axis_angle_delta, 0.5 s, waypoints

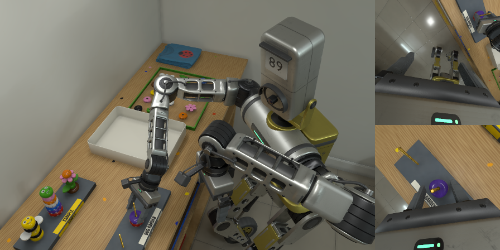R 538 -31 82, 47 17 -87, 35 -94 0, 60. L 358 186 400, 0 0 -100, 0 -100 0, 110. Base. Camera 563 589 1069, -24 -69 -69, -95 33 1

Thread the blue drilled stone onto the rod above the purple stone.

right position: -0.1 -3.9 9.0; rotation: 0.02 -0.04 -1.00 5.4
left position: 0.0 -0.1 0.0
base: 0.0 0.0 0.0
